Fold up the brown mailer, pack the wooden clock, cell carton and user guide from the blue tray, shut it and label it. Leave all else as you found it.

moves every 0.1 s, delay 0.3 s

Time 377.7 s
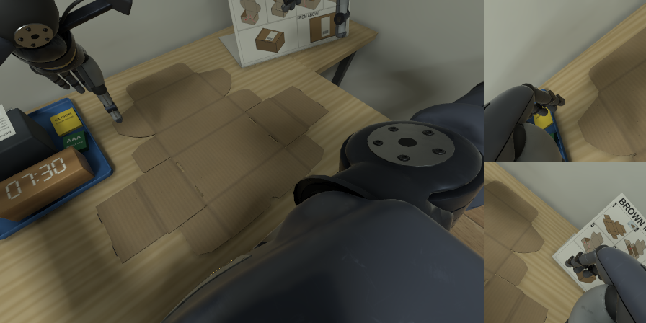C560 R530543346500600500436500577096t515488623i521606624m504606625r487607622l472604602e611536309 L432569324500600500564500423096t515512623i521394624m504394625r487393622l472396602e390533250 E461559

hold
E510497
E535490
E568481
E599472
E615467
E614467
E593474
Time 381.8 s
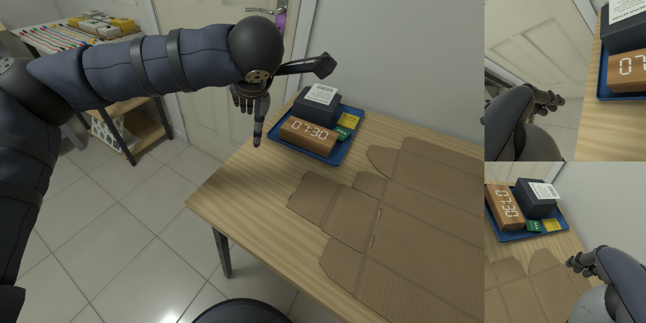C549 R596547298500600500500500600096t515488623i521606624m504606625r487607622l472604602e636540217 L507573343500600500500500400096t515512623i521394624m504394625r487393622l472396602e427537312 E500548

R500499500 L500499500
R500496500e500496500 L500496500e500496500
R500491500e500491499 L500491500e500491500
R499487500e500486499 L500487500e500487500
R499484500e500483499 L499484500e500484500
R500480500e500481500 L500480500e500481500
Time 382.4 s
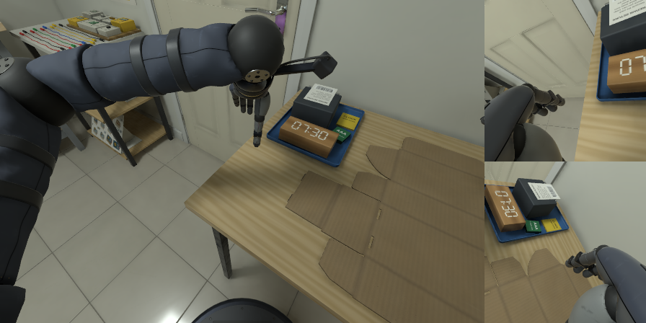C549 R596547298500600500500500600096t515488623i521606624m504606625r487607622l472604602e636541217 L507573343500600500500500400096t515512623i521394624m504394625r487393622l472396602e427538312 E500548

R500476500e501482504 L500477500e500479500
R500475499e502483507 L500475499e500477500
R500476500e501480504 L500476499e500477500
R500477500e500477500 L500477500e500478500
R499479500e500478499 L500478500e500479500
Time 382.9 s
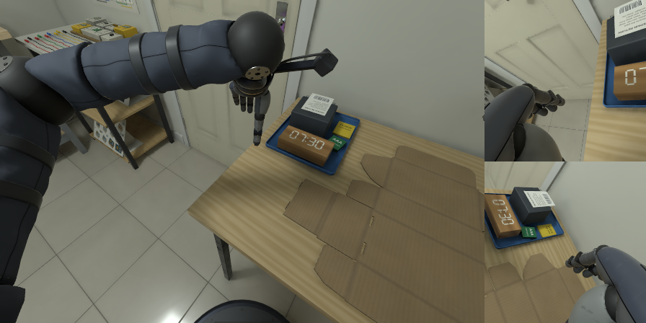C549 R596545298500600500500500600096t515488623i521606624m504606625r487607622l472604602e636541219 L507572343500600500500500400096t515512623i521394624m504394625r487393622l472396602e427537312 E500548

R499479500e500479500 L499479500e500479500
R500479500e500479500 L500479500e500479500
R500480500e500479499 L500480500e500479500
R500479500e500479499 L500479500e500479500
R500479500e500479499 L499480500e500480500
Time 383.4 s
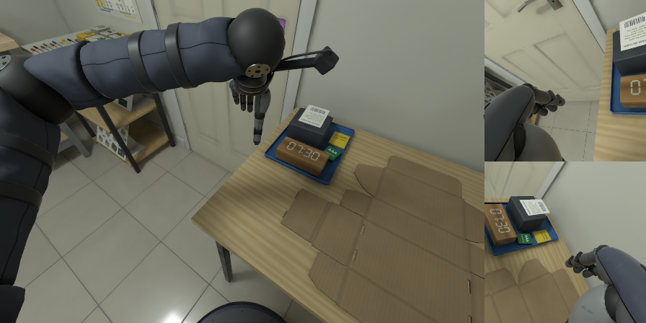C549 R596545298500600500500500600096t515488623i521606624m504606625r487607622l472604602e636541219 L507571343500600500500500400096t515512623i521394624m504394625r487393622l472396602e427537312 E500548

R500478500e500480501 L499478500e500479500
R499479500e500480501 L500479500e500480500
R499482500e500480499 L500481500e500481500
R500481500e500480499 L500481500e500480500
R500479499e500480499 L500480500e500479500
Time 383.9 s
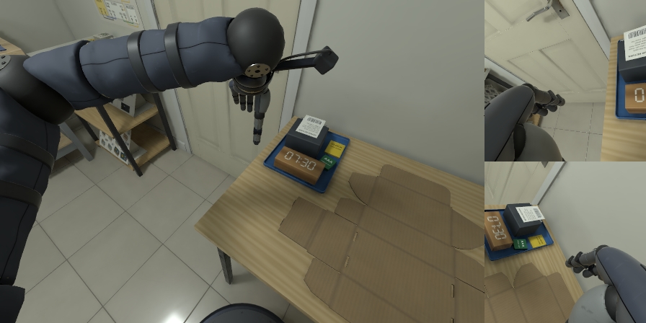C549 R596545298500600500500500600096t515488623i521606624m504606625r487607622l472604602e636541220 L507571343500600500500500400096t515512623i521394624m504394625r487393622l472396602e427536312 E500548

R500480499e500479499 L500480500e500480500
R500479500e500478499 L500479499e500479500
R500478500e500478500 L500478499e500478500
R500478500e500478500 L500478500e500478500
R500478500e500478500 L500478500e500478500
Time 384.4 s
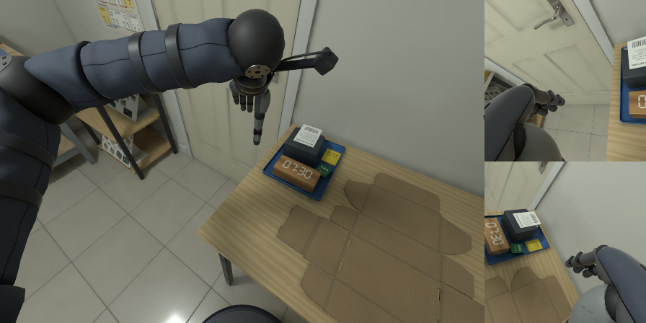C549 R596545298500600500500500600096t515488623i521606624m504606625r487607622l472604602e636542219 L507572343500600500500500400096t515512623i521394624m504394625r487393622l472396602e427538312 E500548

R500477500e500478501 L500477500e500478500
R499478500e500478500 L500478500e500478500
R499479500e500478500 L500479500e500479500
R500479500e500478499 L499479500e500479500
R500477500e500478500 L499477500e500478500
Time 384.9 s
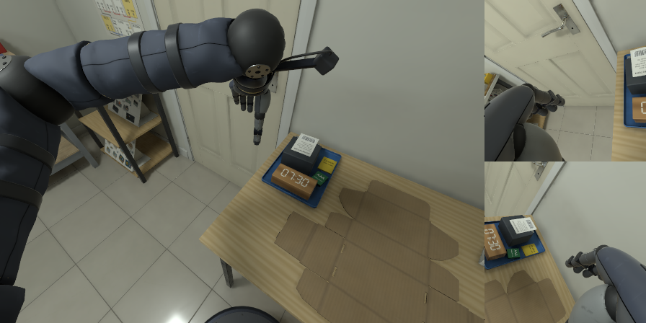C549 R596545298500600500500500600096t515488623i521606624m504606625r487607622l472604602e636541219 L507571343500600500500500400096t515512623i521394624m504394625r487393622l472396602e427537312 E500548

R500478500e500478500 L500478500e500478500
R500479500e500478499 L500479500e500478500
R500481500e499477496 L500481500e500479500
R500484499e499478494 L500484500e499481500
R499488499e499483495 L500488499e499486500
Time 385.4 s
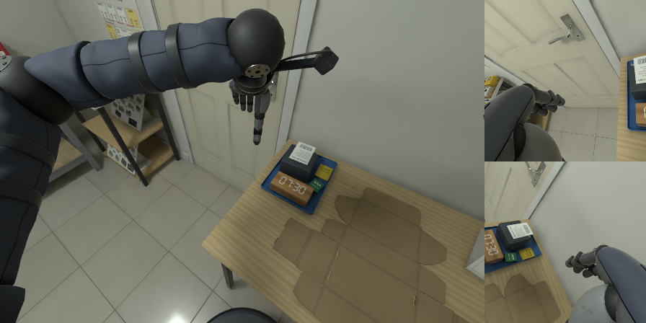C549 R596545298500600500500500600096t515488623i521606624m504606625r487607622l472604602e636541219 L507572343500600500500500400096t515512623i521394624m504394625r487393622l472396602e427537312 E500548

R499491500e499489498 L499492499e500491500
L499496500
L500498501
hold
hold
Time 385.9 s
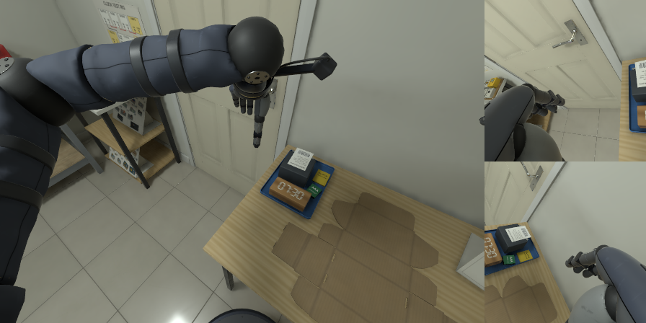C549 R596547298500600500500500600096t515488623i521606624m504606625r487607622l472604602e636540217 L507573342500600500500500400096t515512623i521394624m504394625r487393622l472396602e427537312 E500548

hold
R491518508499498500500 L480511496499502500500
R482537517498497500500 L459523492498503500500
R476545521497496499500 L449529491497504500500
R475545521497496499500 L449528492497504500500
R478545521498496500500 L451528491497504500500e449516476
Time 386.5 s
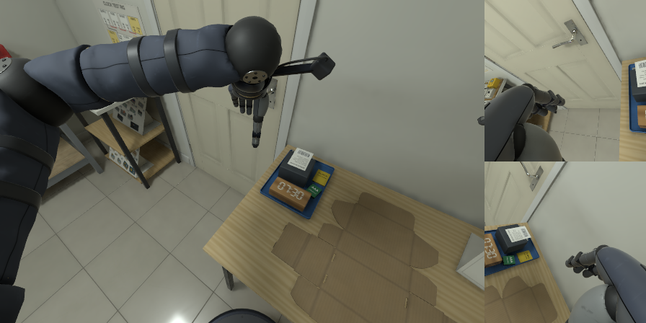C549 R595550299500600500499500600096t515488623i521606624m504606625r487607622l472604602e635540218 L504574342500600500499500400096t515512623i521394624m504394625r487393622l472396602e423539312 E500548

R480545520498496500500 L453528490497504501500
R480545519498496500500 L453527489497504501500
R479545520498496500500 L452528490497504501500
R478545521498496499500 L451528491497504500500
R478545521498496499500 L451528491497504500500
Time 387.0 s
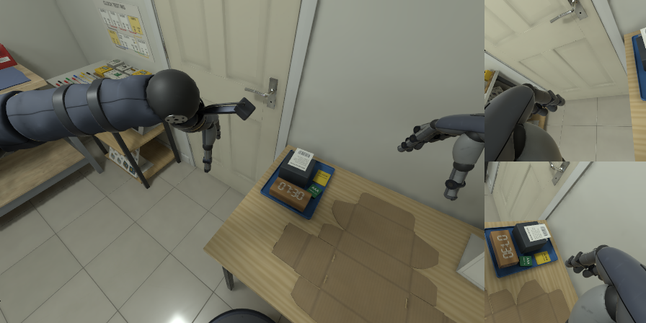C549 R582577311501600494491506599096t515488623i521606624m504606625r487607622l472604602e638549235 L475592336499600494491494401096t515512623i521394624m504394625r487393622l472396602e391551297 E500548

R478545520498496500500e491532533 L452528491497504500500e467506455
R479545519498496500500 L452527490497504501500
R480544520498496499500 L452527490497504501500
R481542519498497499500 L455526491498503500500
R487526512499498500500 L472517494499502500500
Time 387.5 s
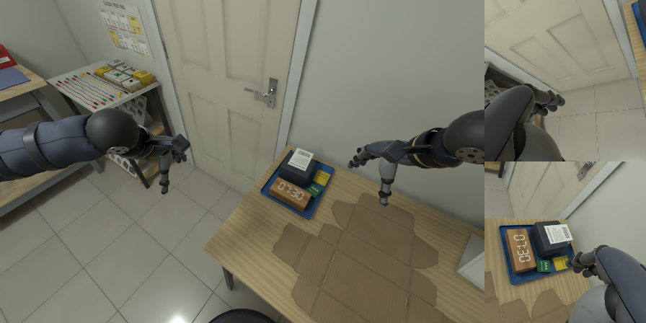C549 R571601322502599489483511598096t515488623i521606624m504606625r487607622l472604602e635566253 L449607331498599489484489402096t515512623i521394624m504394625r487393622l472396602e372557274 E500548

L490506498
R501500500
R502500499
hold
hold
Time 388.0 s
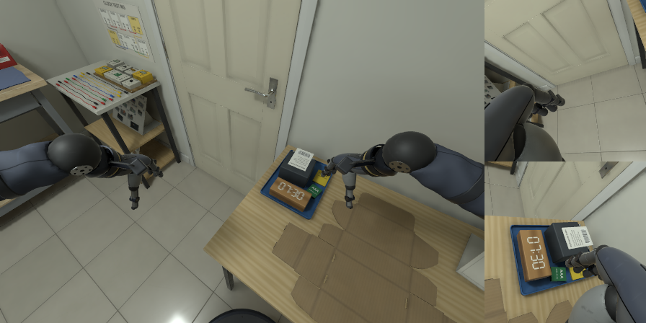C549 R564615328503599486479514597096t515488623i521606624m504606625r487607622l472604602e631575260 L434616328497599487479487403096t515512623i521394624m504394625r487393622l472396602e366558262 E500548

R499499500
hold
R500499500
hold
hold
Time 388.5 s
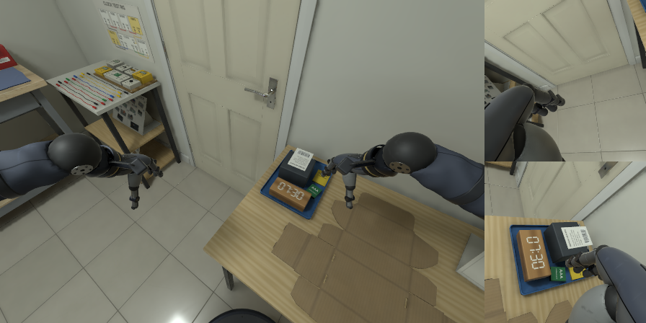C549 R564615328503599487479514597096t515488623i521606624m504606625r487607622l472604602e630575260 L434616328497599487480486403096t515512623i521394624m504394625r487393622l472396602e366558262 E500548

hold
B496500500
B485500500
L500499498 B470500500
B457500500
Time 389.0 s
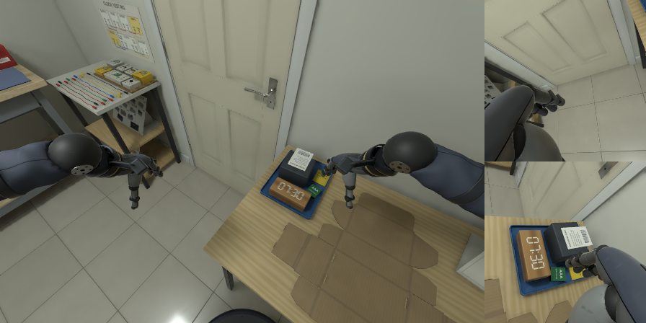C549 R564615328503599487479514597096t515488623i521606624m504606625r487607622l472604602e630575260 L434616328497599487480486403096t515512623i521394624m504394625r487393622l472396602e366558262 E500548

B447500499
B442500499
B443500500
B449500500
B459500500
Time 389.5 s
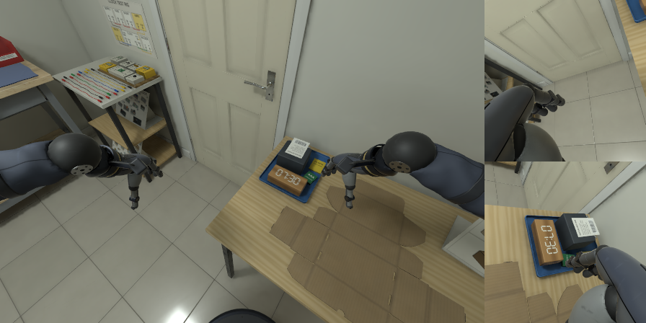C549 R564615328503599487479514597096t515488623i521606624m504606625r487607622l472604602e630575261 L434615328497599487480487403096t515512623i521394624m504394625r487393622l472396602e366558262 E500548

B473500499
B488500499
L500502504499500500500 B497500493
B498500481
R501501502 L501500502 B495500467
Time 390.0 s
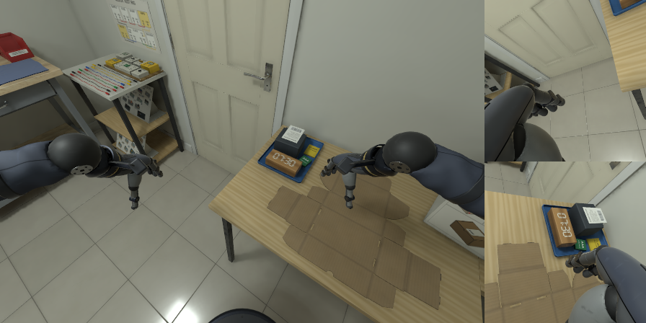C548 R564615329503599487479513597096t515488623i521606624m504606625r487607622l472604602e630576262 L434615328497599487480487403096t515512623i521394624m504394625r487393622l472396602e366558263 E500548

L502498498 B491500454
R503498495 B489501443
L502499498 B488501434
B487501429
L500501502 B486501425
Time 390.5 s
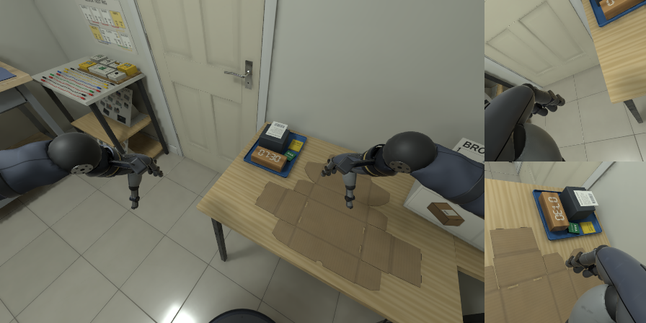C549 R564615328503599486479514597096t515488623i521606624m504606625r487607622l472604602e629575264 L434616328497599486480486403096t515512623i521394624m504394625r487393622l472396602e365558259 E500548

B485501424
R501499498 B486501425
B487501430
B488501436
R498500501 B489501446
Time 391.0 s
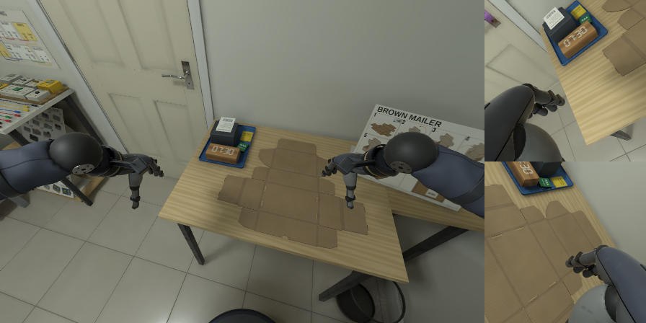C549 R564615328503599487479514597096t515488623i521606624m504606625r487607622l472604602e629575264 L435616328497599486480486403096t515512623i521394624m504394625r487393622l472396602e365558259 E500548

B491500457
B494500470
R499500501 L499500499 B497500483
L498500500
R498500502
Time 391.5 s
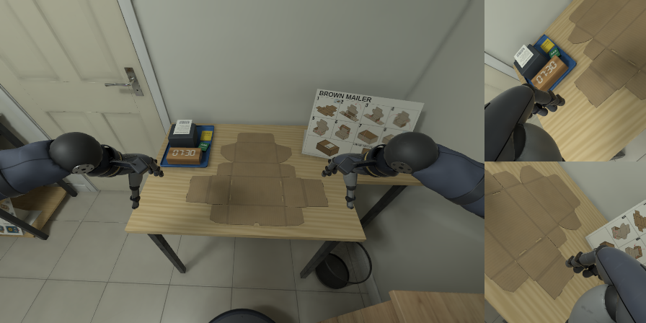C549 R564615328503599487479513597096t515488623i521606624m504606625r487607622l472604602e630575260 L434615328497599486480486403096t515512623i521394624m504394625r487393622l472396602e366558263 E500548

hold
hold
hold
hold
Lr500501500
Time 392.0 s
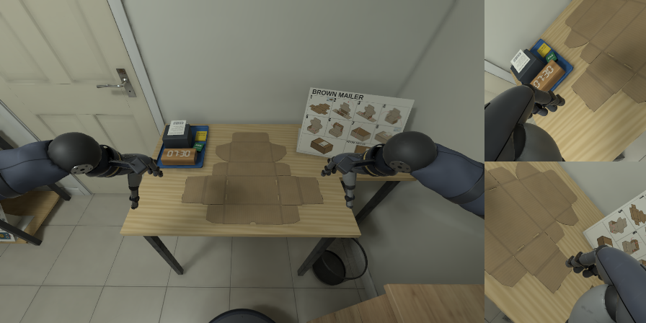C549 R564615328503599487479514597096t515488623i521606624m504606625r487607622l472604602e630575260 L434616328497599486480486403096t515512623i521394624m504394625r487393622l472396602e366558262 E500548

Li501500500m501500500r500518501l500505503
Li502500500r501548490l503533506
Li502500500m502500500r502562461l507560489
Lr502544449l507557460
Lr501517458l502529455
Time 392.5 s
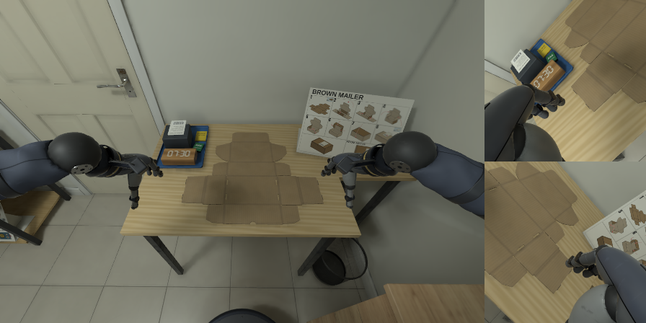C549 R564615328503599487479514597096t515488623i521606624m504606625r487607622l472604602e630575260 L434615328497599486480486403096t515512623i522395624m505394625r488416622l473406607e366558262 E500548

Ll501505470
Lr501500494l501499489
Lr501500498l501500496
Rr500499500 Lr500500498
Ri501500500m501500500r500482501l500495503 Ll500500499
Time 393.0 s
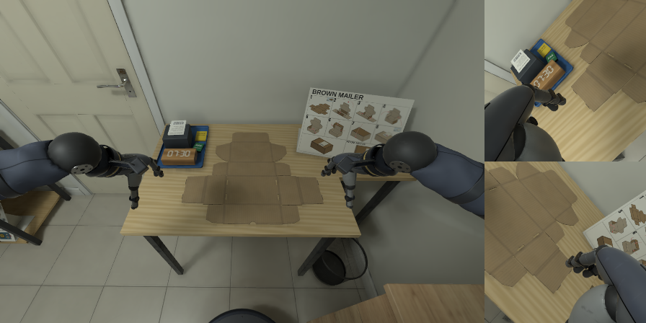C549 R564615328503599487479514597096t515488623i521606624m504606625r487607622l472604602e630575260 L434615328497599486480486403096t515512623i523394624m506394625r490460568l478461562e366558262 E500548

Ri502500500r501452490l503467506
Ri502500500m502500500r502438461l507440489
Rr502456449l507443460
Rl502471455
Rr501498481
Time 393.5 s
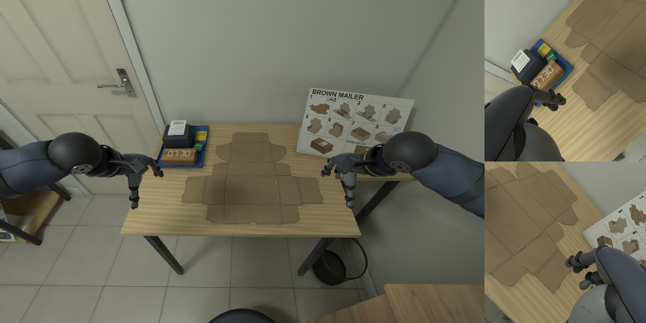C549 R564615328503599487479514597096t515488623i523605624m505606625r488557610l476569608e630575260 L434615328497599486480486403096t515512623i523394624m506394625r490460566l479461560e366558262 E500548

Rl501501489
R500501502t500503501i501494501m500497500r500500495l501500495 L501501502t500497501i501506501m500503500
R501511516t500511501i501492501m500488500 L505511516t500489501i501508501m500512500
R503523533t500511501i500493501l500500499 L510523533t500489501i500507501
R504531543t500506500i500495500m500495500 L513529544t500494500i500505500m500505500
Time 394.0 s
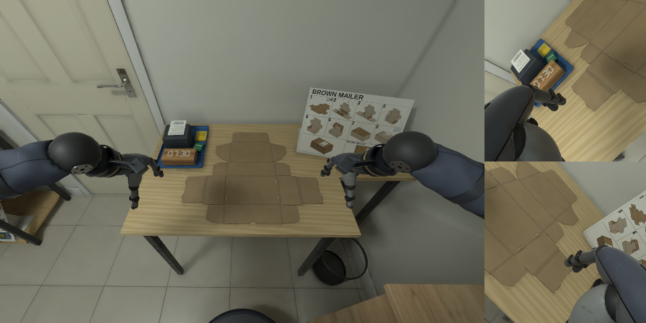C549 R564615329503599487479514597096t515488623i523604625m506606625r490540567l479539561e630575261 L434616328497599487480486403096t515512623i523396625m506394625r490460566l479461560e366558262 E500548

R505531546t500502500m500499500 L513530546t500498500m500501500
R505530544t500513501i500492501m500493500r500500498l500500498 L513529544t500487501i500508501m500507500r500500498l500500498
R504529542501501500500t500501500i500499500m500498500r500500501l501500500 L513529542501501500500t500499500i500501500m500502500r501500500l501500500e526512533
R504529541r500500501 L513528543r500500501
R504530543r500500501l500500501 L512528544m500497500l500500501
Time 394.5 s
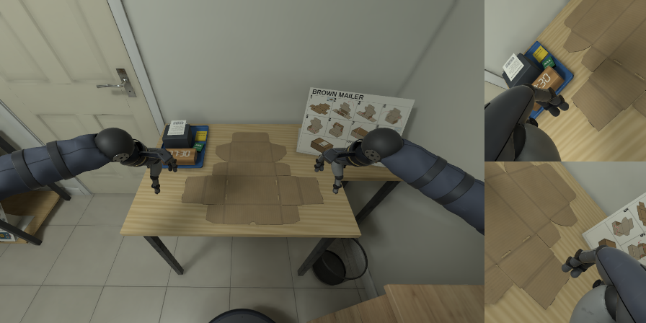C549 R566630349503599486479514597078t515501625i524594626m506594625r490540565l478539559e621585270 L440630349497599485479485403078t515499625i524406626m506406625r490460565l478461559e376565279 E500548

R504532543 L512531543
R504535540 L512533542
R503538534 L511537536
R502543526 L508542528
R502548515 L505548517
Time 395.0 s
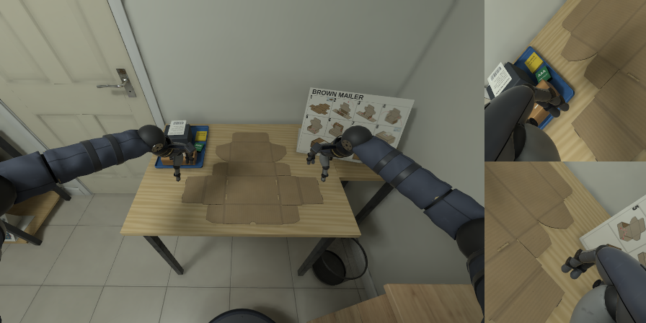C549 R568647371502599486480515597079t515500624i524594625m506594625r490540566l478539560e608593283 L447646372497599485479485403080t515500624i524406625m506406625r490460566l478461560e393574295 E500548

R501549506 L502550508e526523505
R500539501 L500540502
R500524500 L499525500
R500514499 L499516499
R500511499 L499512499
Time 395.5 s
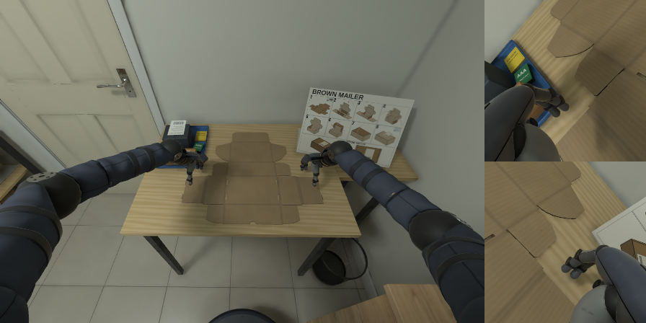C549 R569670379502599486480514597079t515499624i524594625m506594625r490540566l478539560e595600288 L450670380497599486479485403080t515501624i524406625m506406625r490460566l478461560e409586300 E500548

R500507500 L500507500
hold
Rm500502500
hold
R501504499m501503501 L499504499i500499500m501498501
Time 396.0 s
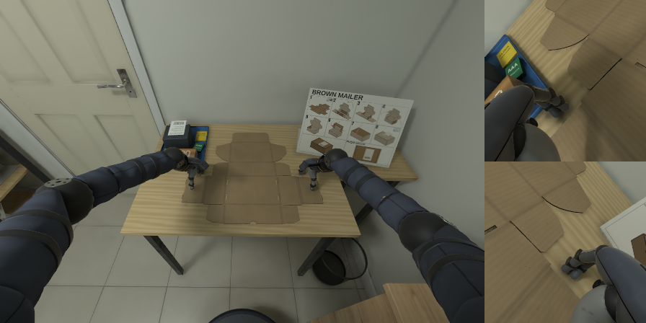C549 R569675380502599488480512597079t515499624i524594625m506593625r490540566l478539560e593601289 L450674381497599488479487403079t515501624i524406625m506407625r490460566l478461560e411589301 E500548

R501503496i500501500 L499503496
R501502492m501503501e509498496 L500502492m501497501
R501502487 L500502487
R500502482 L500502483
R500502476 L499502476m501502500
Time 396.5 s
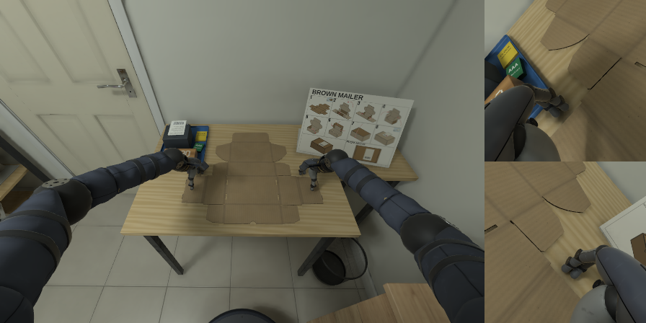C549 R569674378503599488480512597081t515499624i524595625m506597625r490540566l478539560e595601287 L450674380497599488479488403081t515501624i524406626m506404625r490460566l478461560e409588300 E500548

R500502471i500499500m500497500 L500502471i500501500m500503500
R500502469m500496500 L499502468m500504500e480497489
R500502469i500498500 L499502468
R500502470m500497500 L499502469m500503500
R500502470i500498500 L499502469i500502500
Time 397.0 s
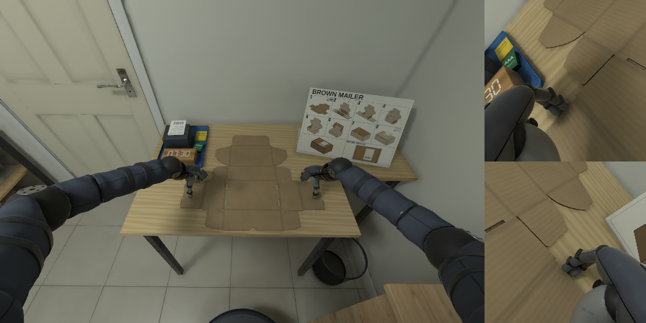C549 R569674368503599488480512597082t515499624i524596625m507597625r490540566l478539560e602602280 L450674369497599488479487403082t515501624i524405625m507404625r490460566l478461560e402588295 E500548

R500502469 L499502469
R500501469m500499501 L499501469
R500501469 L499501469
R500502469i500498501m499499501 L499501469
R500502469 L499501469m499500501
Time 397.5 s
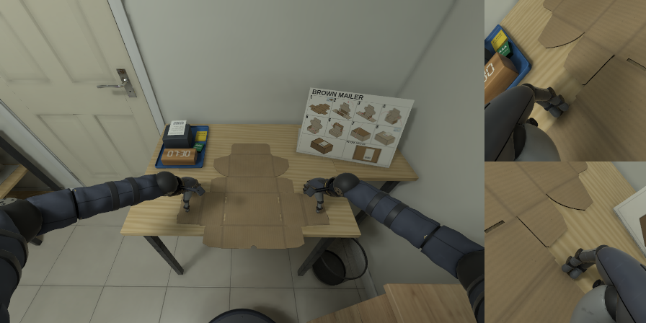C549 R569674351503599488480512597080t515499624i524595625m507594625r490540566l478539560e613602267 L450674352497599488479487403080t515501624i524406625m507406625r490460566l478461560e391588286 E500548

R500502470 L499501470e489499488
R501502480m500499500 L499501480e493497494
L500502491i500501501
hold
Rm500500499
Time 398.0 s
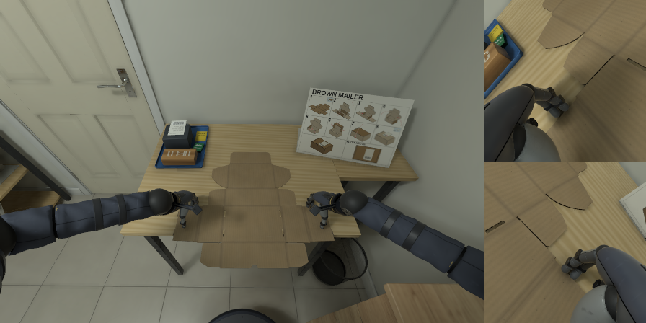C549 R568674337502599488480512597079t515499624i524594626m506594626r490540566l478539560e619600258 L449674338497599488479487403080t515501624i524406625m506405626r490460566l478461560e385588280 E500548

R500500499t500497500i500502500m501504499 Lt500496500i500503500m501503500
R497486504499497500500t500489499i500512499m501513500 Lt500488500i500510499m501511499
R492470511499493501500t500489499i500514498 L500500499t500487500
R484473515499488502500i500509498m500508500 L501483500500500500500t500489500i500511500m500511500
R476488514499484502500i500502499 L504465499502502499500t500491500i500504501m500504500r500500499l501500499
